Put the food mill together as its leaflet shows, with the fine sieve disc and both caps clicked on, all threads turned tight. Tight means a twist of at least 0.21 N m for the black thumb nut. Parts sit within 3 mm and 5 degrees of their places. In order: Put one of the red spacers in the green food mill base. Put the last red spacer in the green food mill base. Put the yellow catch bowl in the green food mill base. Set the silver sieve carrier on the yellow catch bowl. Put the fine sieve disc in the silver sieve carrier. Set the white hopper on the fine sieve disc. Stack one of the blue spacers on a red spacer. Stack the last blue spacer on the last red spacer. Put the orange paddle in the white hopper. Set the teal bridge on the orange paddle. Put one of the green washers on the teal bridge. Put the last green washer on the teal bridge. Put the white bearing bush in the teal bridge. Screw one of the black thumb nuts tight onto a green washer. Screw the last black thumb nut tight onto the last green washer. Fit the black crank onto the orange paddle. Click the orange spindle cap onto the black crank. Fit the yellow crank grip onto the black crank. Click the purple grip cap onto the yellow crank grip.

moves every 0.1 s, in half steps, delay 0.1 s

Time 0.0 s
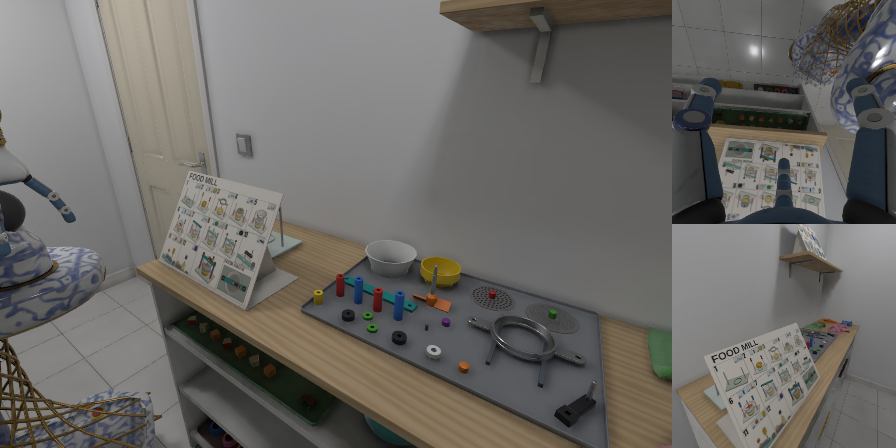C522 R355556382500600500450500587142t500418647i571541647m429541647e277486404

hold
R500494500
R500480500e500482500
R500464500e500464500
R500454500e500456500
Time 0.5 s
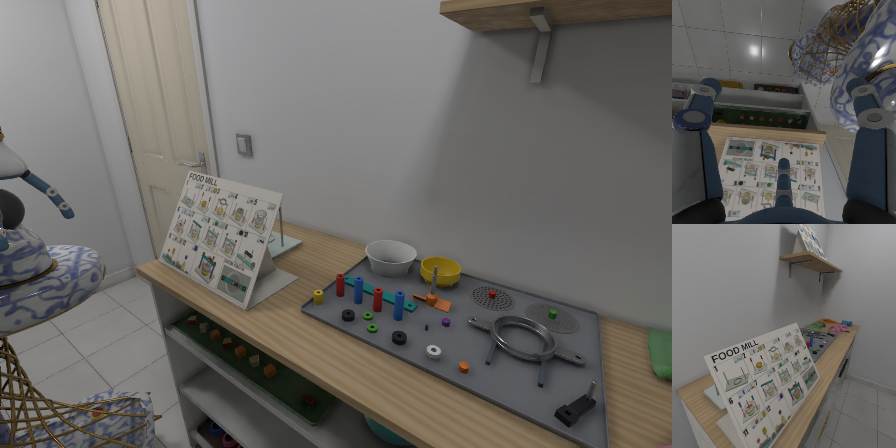C522 R355552382500600500450500587142t500418647i571541647m429541647e277485404

R500452500e500458500
R500456500e500460500
R500468500e502460500
R500484500e502470500
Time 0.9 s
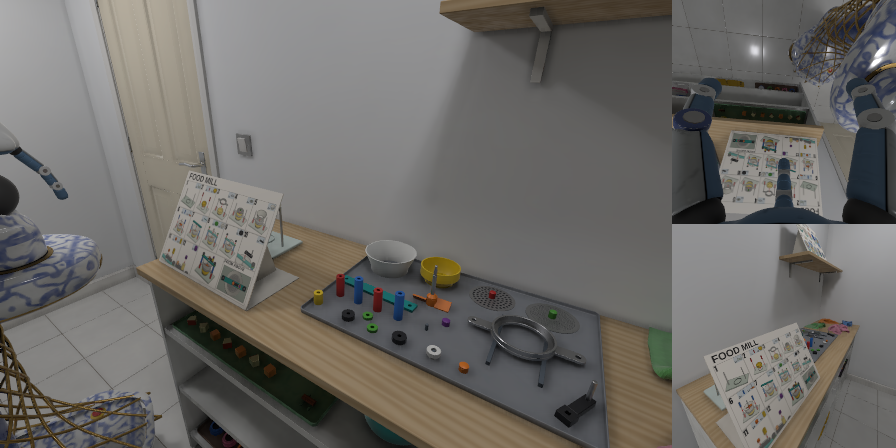C522 R355544382500600500450500587142t500418647i571541647m429541647e277476404

hold
hold
hold
hold
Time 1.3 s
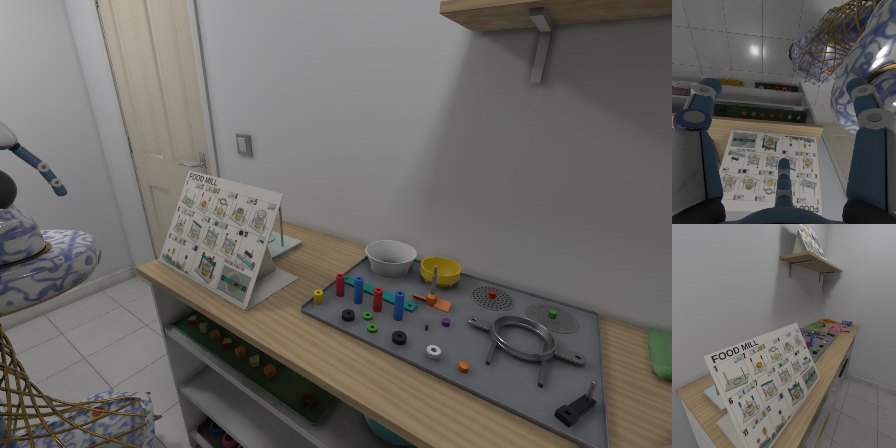C522 R355542382500600500450500587142t500418647i571541647m429541647e277472404

R509504505500502500500t500502500i498499500m502499500
R521514510500506500500t500508500i493496500m507496500
R540526517500512500500t500512500i490494500m510494500
R555538526500516498500t500511500i491495500m509495500
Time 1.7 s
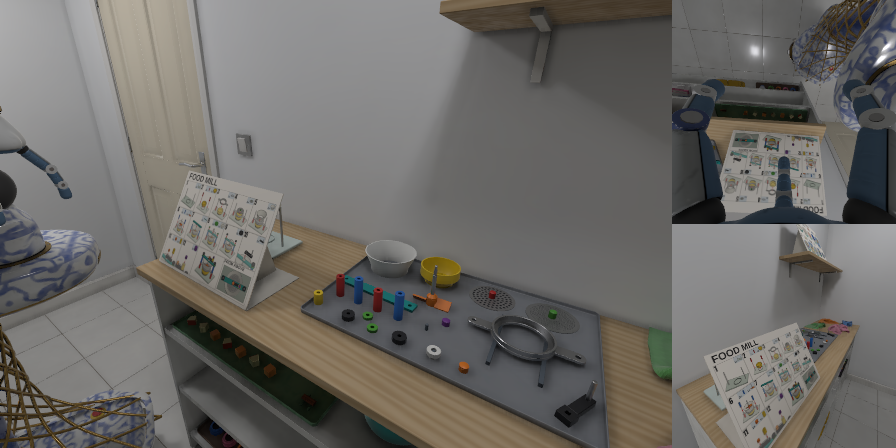C522 R358544384500600500453499588136t500424647i566538647m434538647e280471405

R570550534500520498500t500508500i491495500m509495500
R579556537500522500500t500506500i491495500m509495500
R577552535500522498500t500505500i491495500m509495500
R566542529498518496500t500505500i491495500m509495500
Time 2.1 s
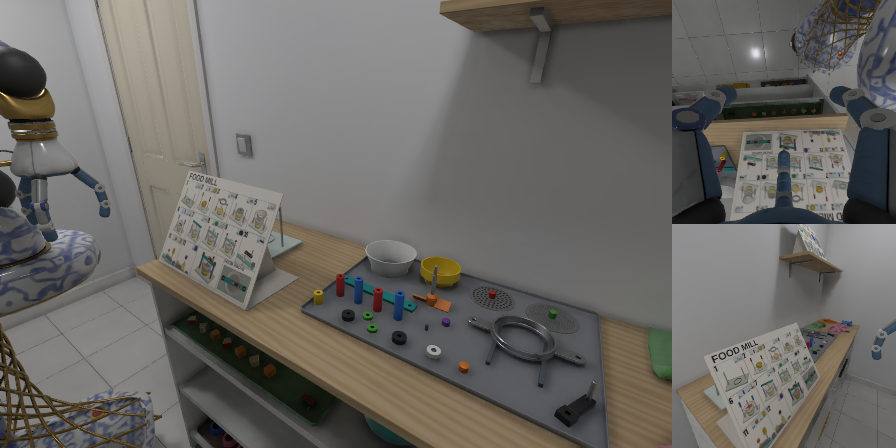C522 R374555391499600501466499594111t500435647i554531647m446531647e300466419

R546530517498514496500t500507500i491495500m509495500
R529520509500508498500t500508500i491494500m509494500
Rt500508500i491494500m509494500
R502502502t500508500i490494500m510494500
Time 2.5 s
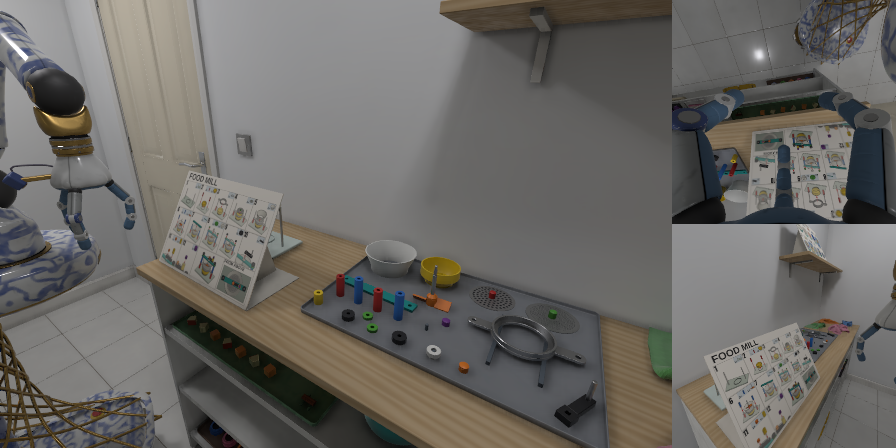C522 R383561395500600500475500597089t500443647i544525647m456525647e319469437

R500500500t500508500i490494500m510494500
Rt500508500i489494500m511494500
Rt500510500i489494500m511494500
Rt500512499i489494499m511494499
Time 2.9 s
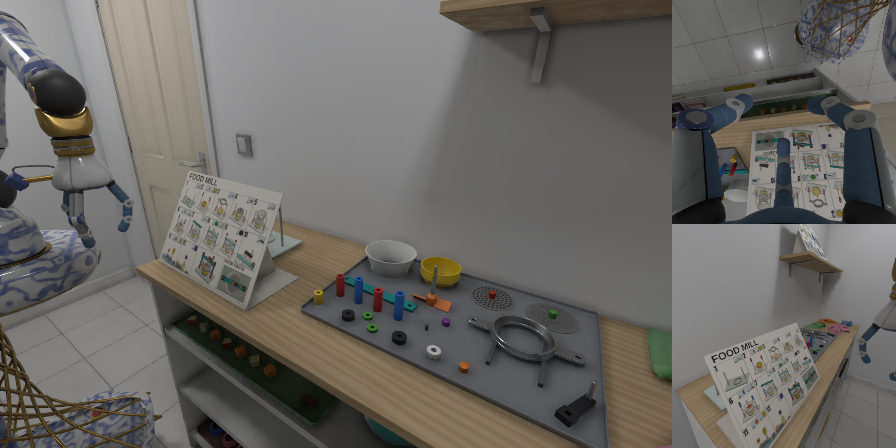C522 R383561395501600500475500597067t500452647i533519647m466519647e319469437

Rt500512499i494497499m506497499
Rt500513500i496498500m504498500
Rt500506500i499500500m501500500 B500498501
Rt500506498i488493496m512493496 B502493505
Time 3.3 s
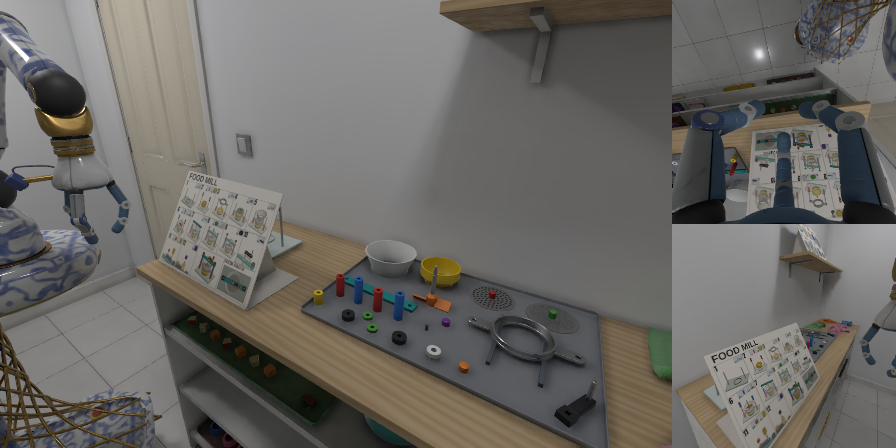C522 R383561395501600500475500597042t500469647i524514647m476514647e319469437

Rt500502500i499499500m501499500 B504484511
Rt500503500i496498499m504498499 B507475516
Rt500512496i488493494m512493494 B510466522
Rt500502500i503502501m497502501 B512459527
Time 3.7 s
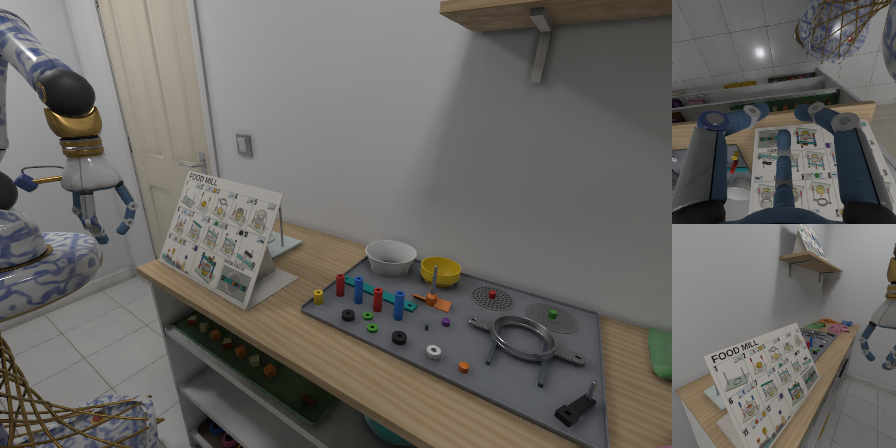C522 R390561393501600500471501596031t500473646i519511645m481511645e323469434

B513452531
Rt500495503 B515447535
B517443538
B518440540
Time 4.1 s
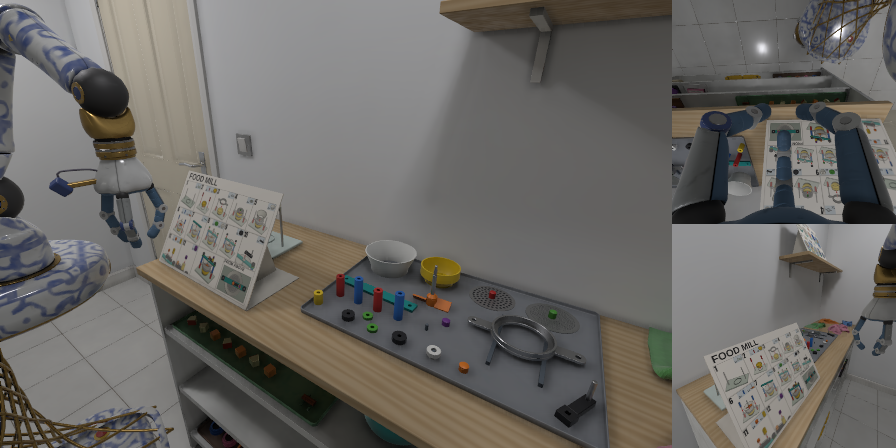C522 R408561388501600500462501592034t500474646i521512646m479512646e337469423

B519438541
B519437542
B518438541
B517440539
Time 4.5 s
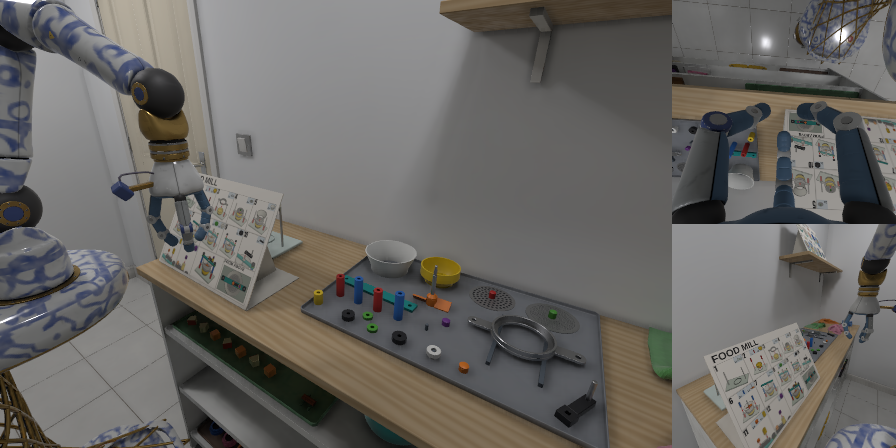C522 R433561385501600500450500587035t500474647i522513646m478513646e358469411

B517443538
B516448535
B514453531
B511460526
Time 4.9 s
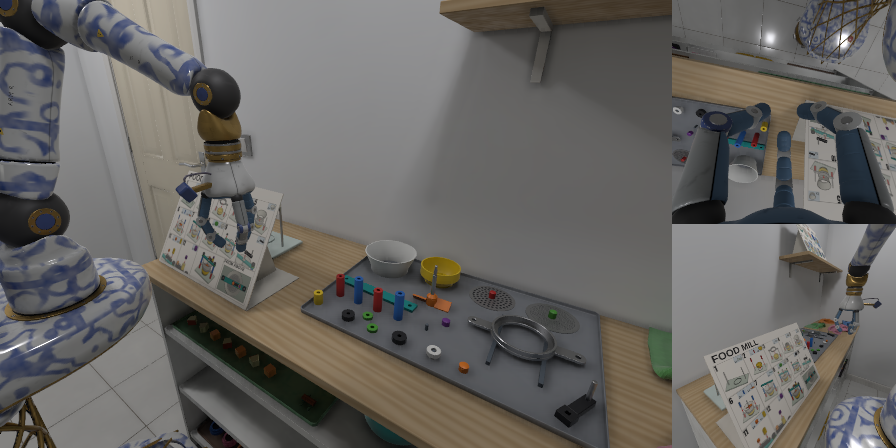C522 R455561385501600500441500581036t500474647i522513646m478513646e378469402

B509467522
B506476516
B504485510
B502493504
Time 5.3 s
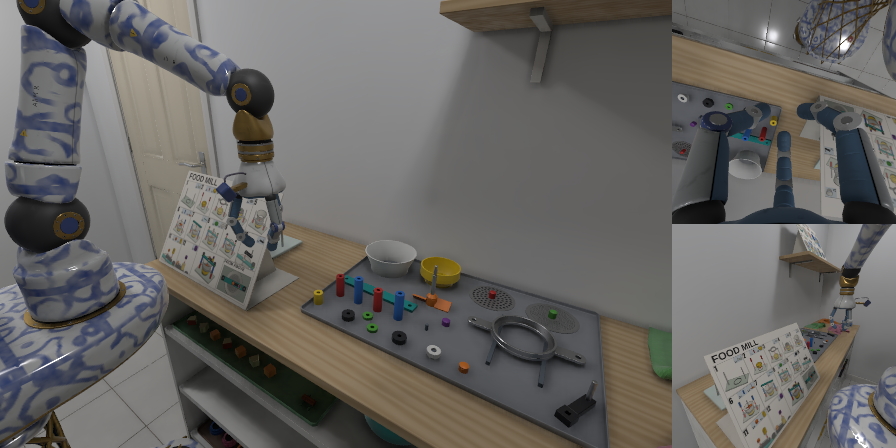C522 R467561386500600500436500577036t500474647i522513646m478513646e390469398

hold
hold
R506506508500502500500
R517516518500506500500
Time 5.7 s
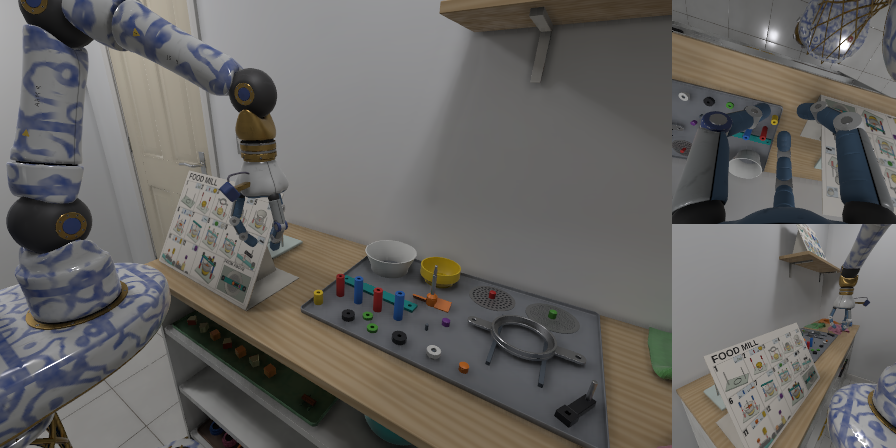C522 R468561386501600500436500577036t500474647i522513646m478513646e392469398

R532532536500514500500
R546544551500520500500
R559556564500522500500
R564562572501524498500e564558574
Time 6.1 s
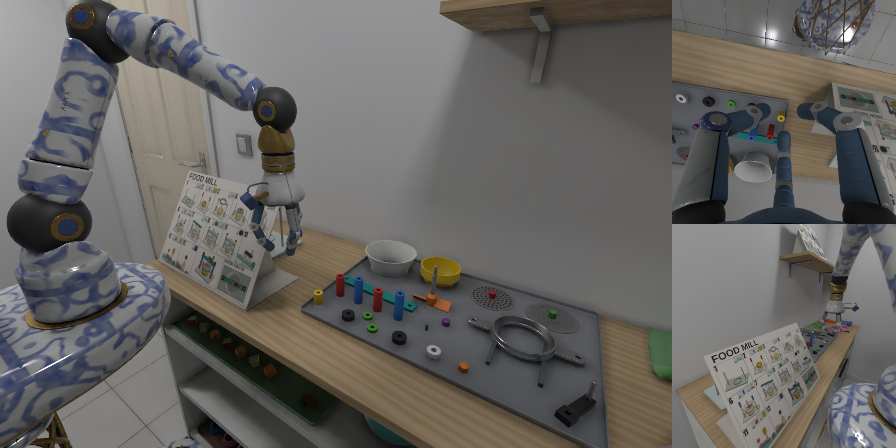C522 R476569395500600499445500584036t500474647i522513646m478513646e400474408

R567566575501528498500e562566572
R567566577501528498500e560570560
R567566577503528497500e557572551
R566564575503528497500e553572543
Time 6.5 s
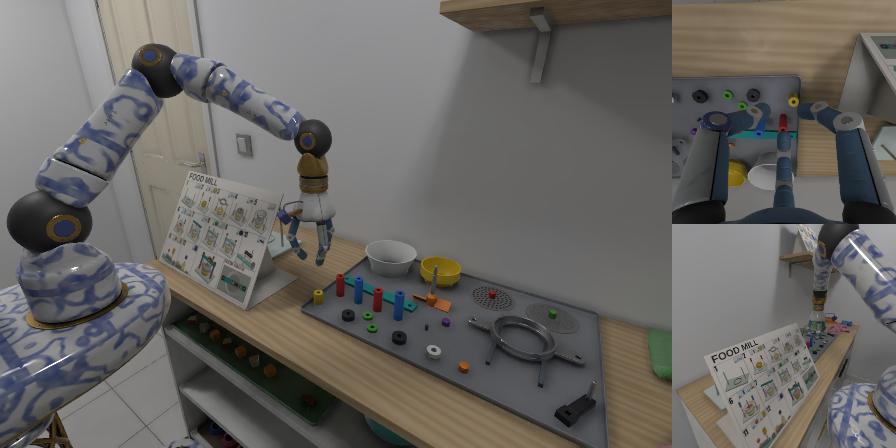C522 R490583412500600499463501593036t500474647i522513646m478513646e414489423

R561558571501524498500e547570535
R552550560501520498500e540562526
R535534541503514497500e525542515
R521518524503510497500
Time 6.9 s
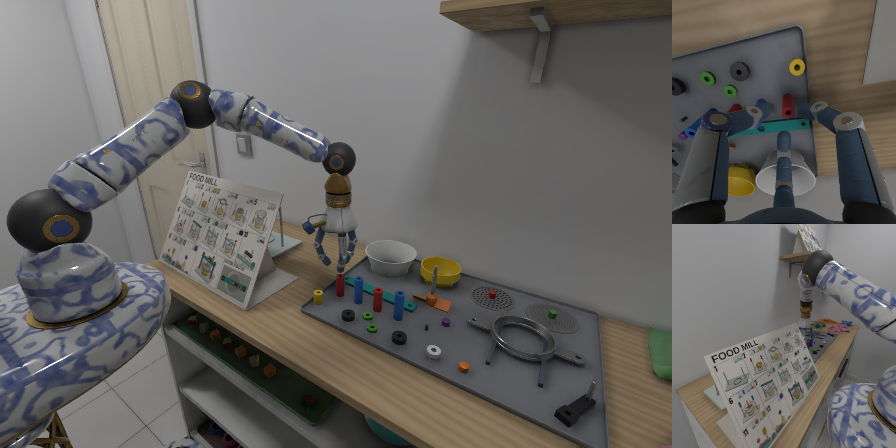C522 R502594424500600499478501597036t500474647i522513646m478513646e425504431

R511506512
R504502506
hold
hold
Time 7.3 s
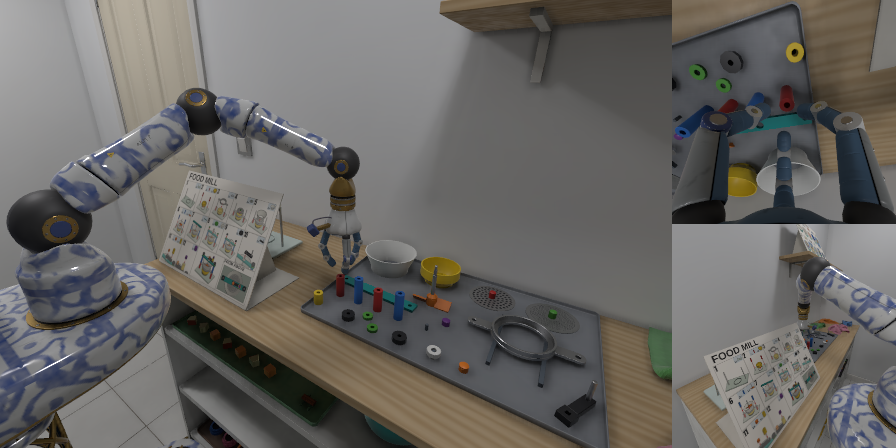C522 R505597428501600500482500598036t500474647i522513646m478513646e427508432

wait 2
R498510499
R496522501
R496536501
R493544502t500502500i499499500m501499500
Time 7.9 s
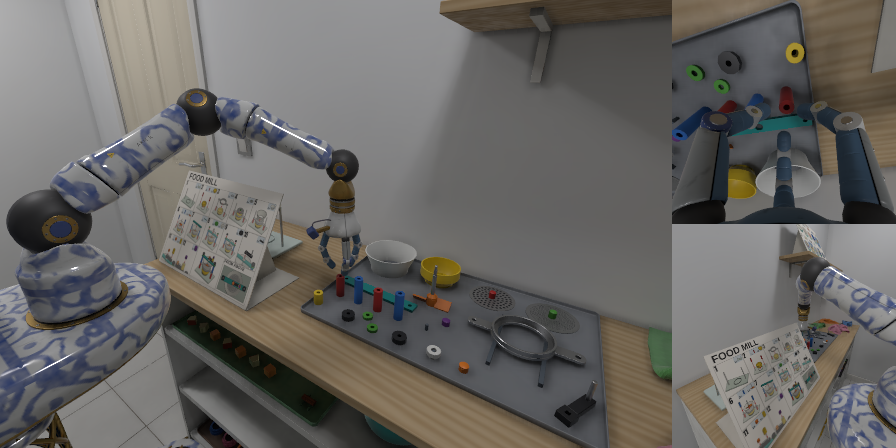C522 R504599428501600500482500598036t500474647i522513646m478513646e427508433

R496538501t500504498i496497498m504497498
R498526499t500502500i499499500m501499500
R500514500t500504499i496498499m504498499
Rt500507498i492495497m508496497
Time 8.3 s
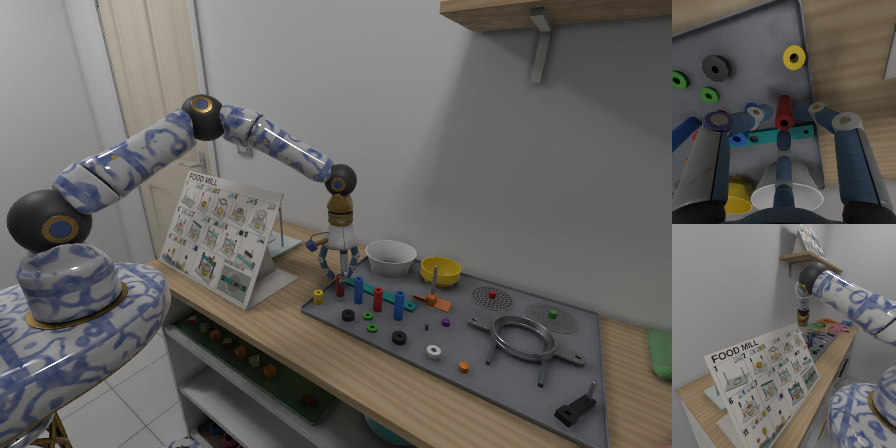C522 R503607428501600500482500598030t500477646i520511646m480511646e429511433

Rt500499501i501501501m499501501
Rt500500501i501501501m499501501
Rt500502501i500500502m500500502
hold
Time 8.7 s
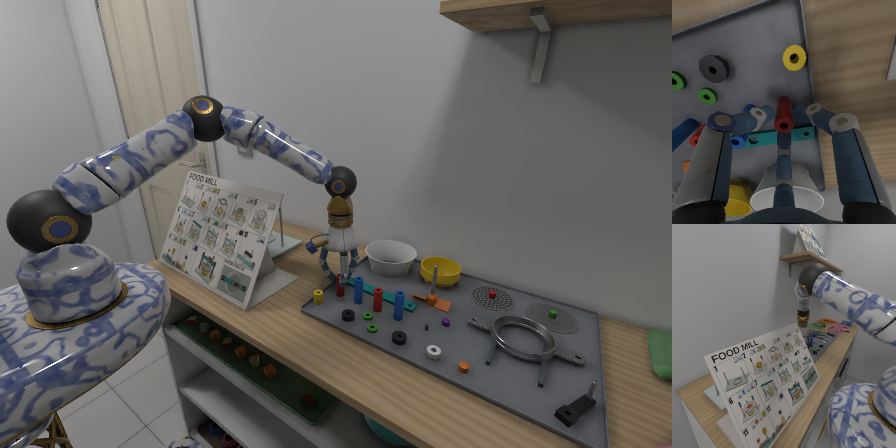C522 R504608428501600500482500598026t500479646i518510646m482511646e429512434

Rt500505500i497498500m503498500
Rt500504500i496498500m504498500
Rt500501500i498499500m502499500
Rt500504498i494497497m506497497
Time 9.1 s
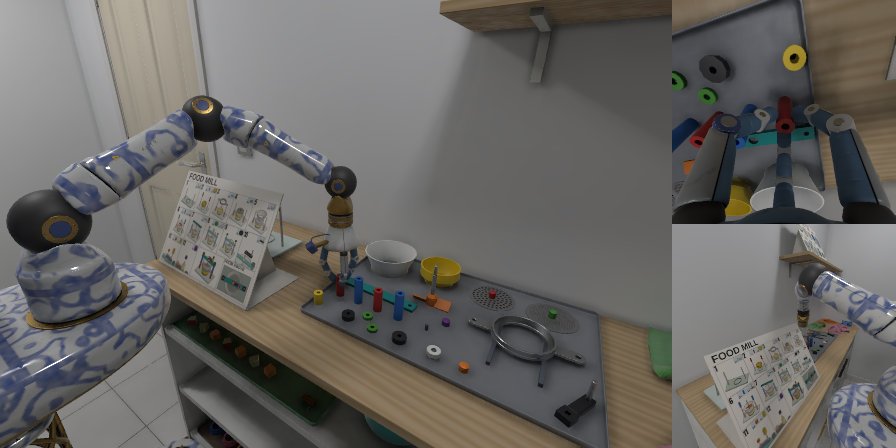C522 R504608428501600500482500598020t500483646i516509646m484509646e429512434

Rt500508495i488493493m511493493
Rt500512494i484491491m515491491
hold
hold
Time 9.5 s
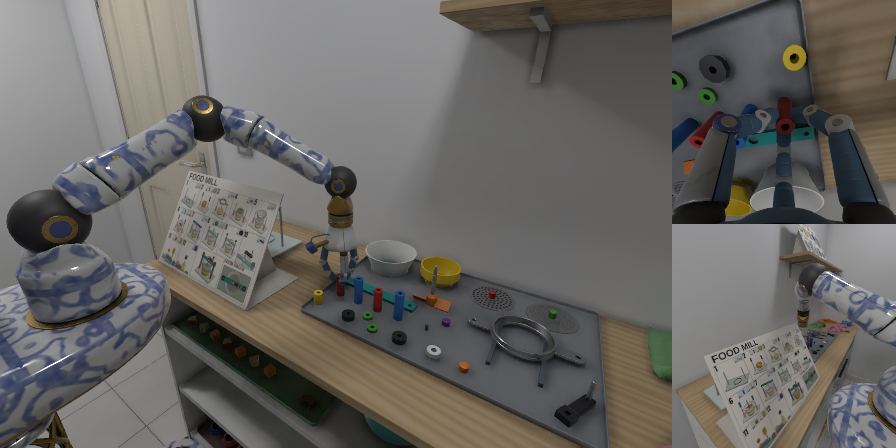C522 R504608428501600500482500598016t500485645i514508646m486508645e429512434

R500484500t500510495i486491492
R497466501m514493492
R489446515498494499500e477478505
R478430533500488500500e463468509
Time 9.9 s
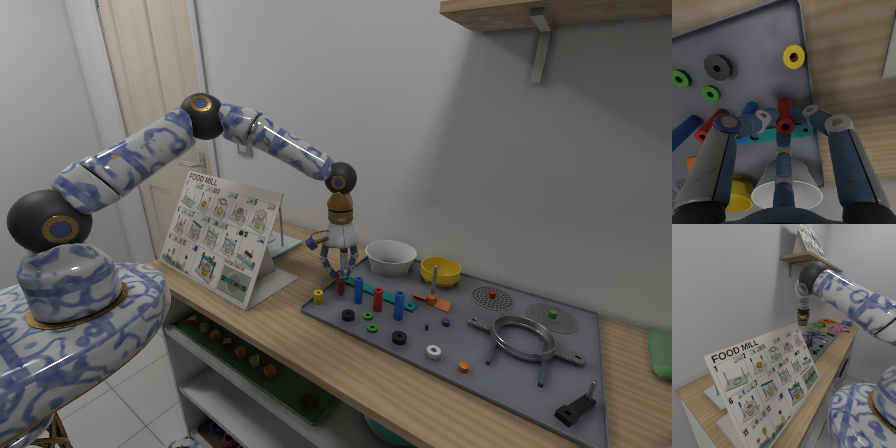C522 R503604428501600500482500598015t500485645i514508646m486508645e428510433

R463418555499480502500
R452412568499474502500
R444410578500472500500
R443410580500470500500e442462504
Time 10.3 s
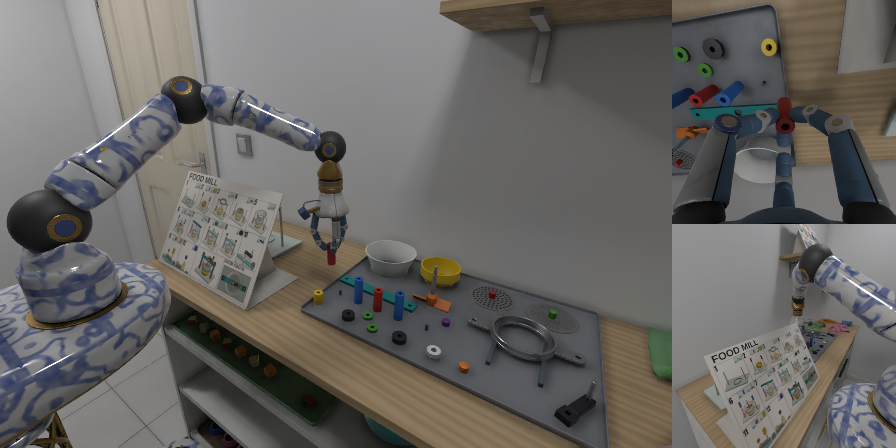C522 R496587439501600500468500595015t500485645i514508646m486508645e417501435

R443412580499464502500e449470502
R443416582499460502500e454472499
R438426589500458500500e458478501
R435440594500460500500e465488505
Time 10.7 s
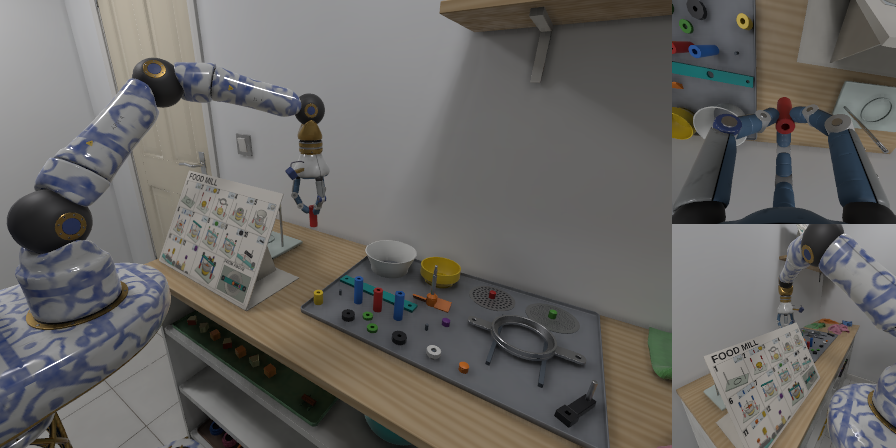C522 R483568457501600500445501583015t500485645i514508646m486508645e405493435

R430458601501466503500e468500513
R428478602501474503500e471508522
R431500599500478500500e475516525
R439514587500480500500e479520525
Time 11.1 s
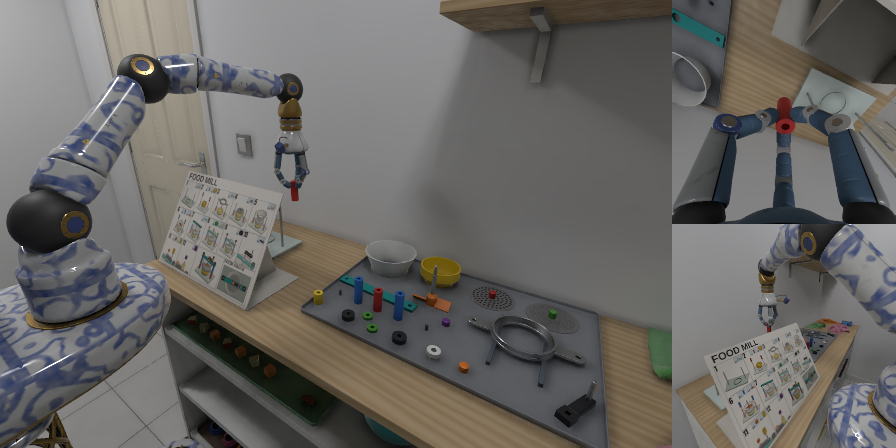C522 R468558479501600500425501566015t500485645i514508646m486508645e397492438

R459516560502486501500i485491491m514494493e487516519
R476512534502492501500
R489506515
R496502507
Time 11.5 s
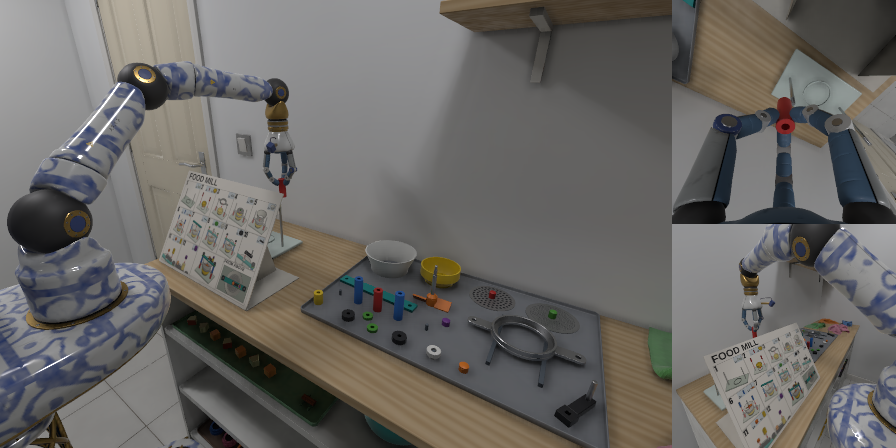C522 R459561493501600500418501558015t500485645i514508646m486508645e394496442

hold
hold
R501500498
hold
hold
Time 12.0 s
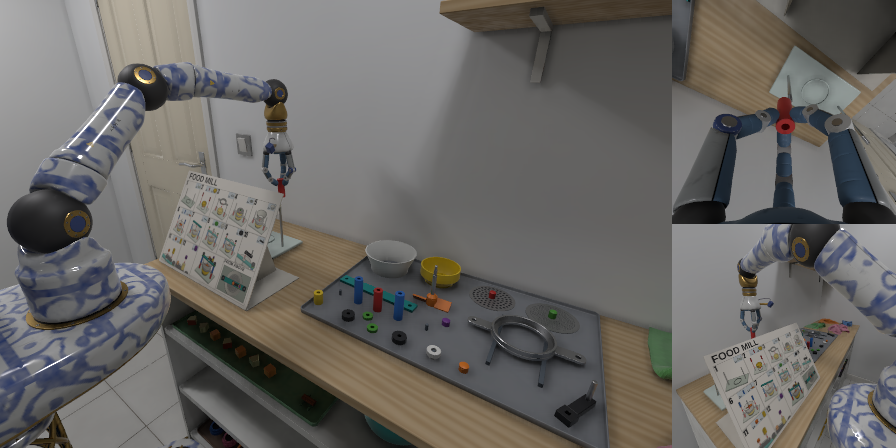C522 R458561494501600500418501557015t500485645i514508646m486508645e394496442

R496502501
R489504502
R488506504
R491508501
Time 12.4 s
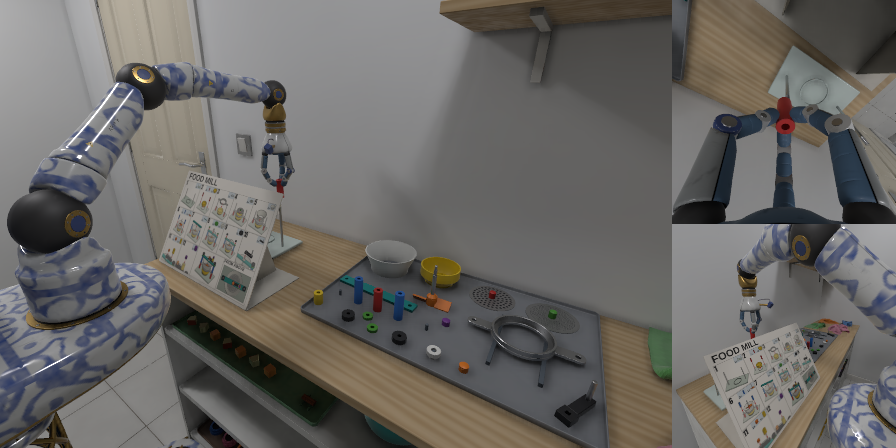C522 R457562494501600500418501557015t500485645i514508646m486508645e393496442

R496510501
R500510500
R500510500
R500510500
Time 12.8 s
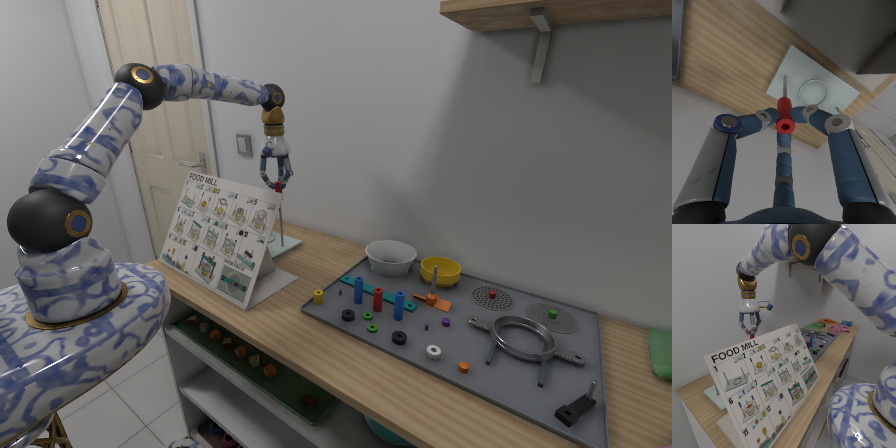C522 R456564494501600500418501557015t500485645i514508646m486508645e392496442

R500506500
R501504498
R501502498
hold
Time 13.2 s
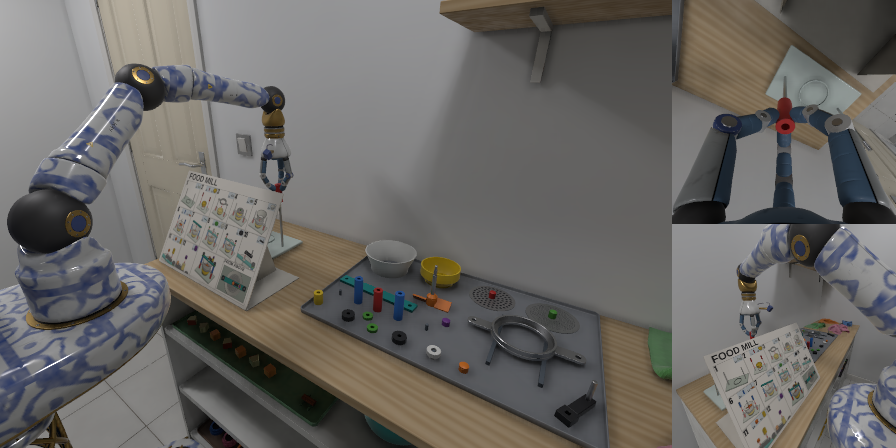C522 R456566494501600500418501557015t500485645i514508646m486508645e392496443

R500500500
hold
hold
R500512500
R500524500501500503500
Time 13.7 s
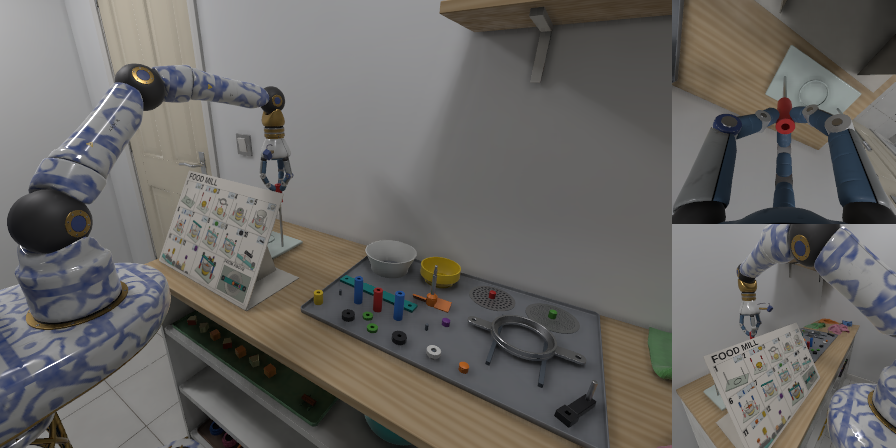C522 R456566494501600500418501557015t500485645i514508646m486508645e392496443

R503534499507500511500
R503544497513500519500
R506550496518500527500e541512497
R503554497521500530500
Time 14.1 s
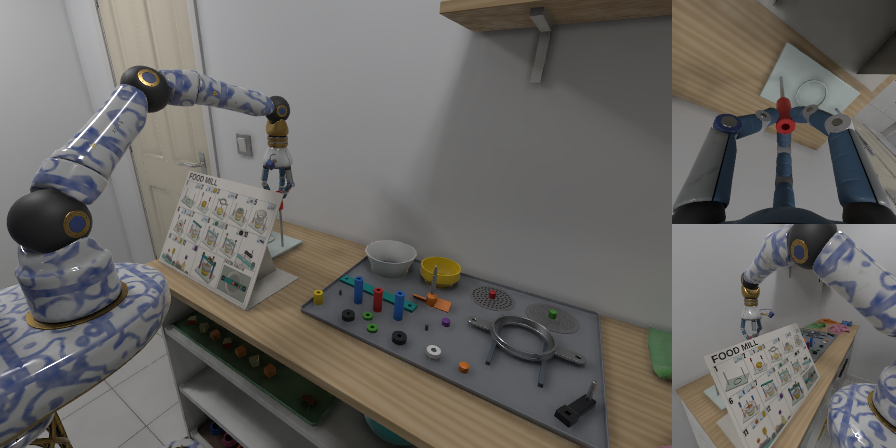C522 R456573494494600505418492557015t500485645i514508646m486508645e396497443

R503556497523500533500
R504558495522500535500
R503560497522498535500
R501564496521500530500t500507497i485489489m515491491
